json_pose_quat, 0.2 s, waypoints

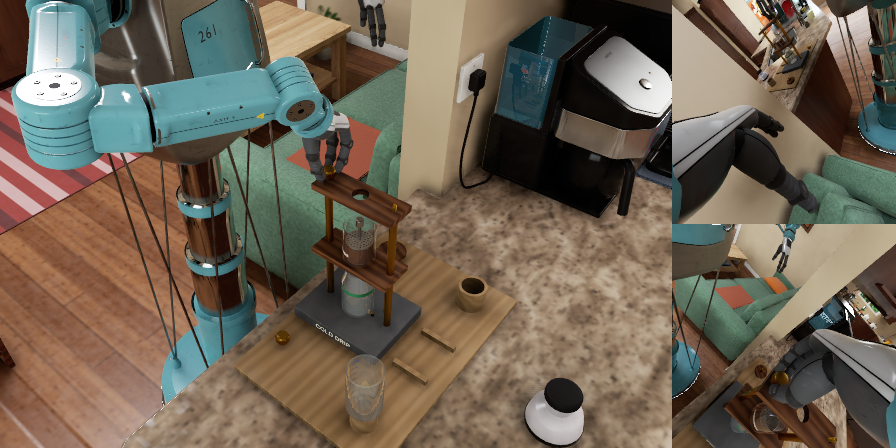R 404 -169 327, 0 -1 -100, 13 99 -1, 17, tips 15 31 124, 22 63 125, 4 64 125. L 200 510 244, 0 0 -100, -64 77 0, 96, tips 15 12 123, 21 -106 124, 4 -106 125. Base. Camera 772 -912 938, -32 68 -66, 91 42 -1
{"right": {"position": [0.404, -0.169, 0.327], "rotation": [0.000, -0.063, -0.998, 0.006], "gripper": 0.017, "thumb": [0.015, 0.031, 0.124], "index": [0.022, 0.063, 0.125], "middle": [0.004, 0.064, 0.125]}, "left": {"position": [0.200, 0.510, 0.244], "rotation": [0.000, 0.342, -0.940, -0.001], "gripper": 0.096, "thumb": [0.015, 0.012, 0.123], "index": [0.021, -0.106, 0.124], "middle": [0.004, -0.106, 0.125]}, "base": [0.000, 0.000, 0.000]}

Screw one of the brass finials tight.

{"right": {"position": [0.404, -0.168, 0.327], "rotation": [0.001, -0.256, -0.967, 0.002], "gripper": 0.002, "thumb": [0.017, 0.040, 0.122], "index": [0.021, 0.057, 0.123], "middle": [0.004, 0.061, 0.124]}}
